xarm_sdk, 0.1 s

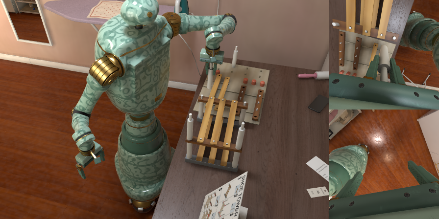R 139 -479 120, 0 0 -100, 0 -100 0, 110. L 336 202 320, 1 0 -100, -94 -35 -1, 25. Base. Camera 942 -946 1305, -45 56 -70, 80 60 -3
right.set_servo_cartesian([138.9, -478.8, 120.4, 180.0, 0.1, 0.0])
right.set_gripper_position(850)
left.set_servo_cartesian([335.7, 202.1, 319.5, -179.5, 0.1, -69.7])
left.set_gripper_position(191)
base.move(0.0, 0.0, 0.0)

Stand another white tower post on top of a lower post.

right.set_servo_cartesian([138.9, -478.9, 120.3, 180.0, 0.0, 0.0])
left.set_servo_cartesian([328.6, 154.4, 323.3, -180.0, -0.4, -69.5])
left.set_gripper_position(114)
base.move(0.0, 0.1, 0.0)
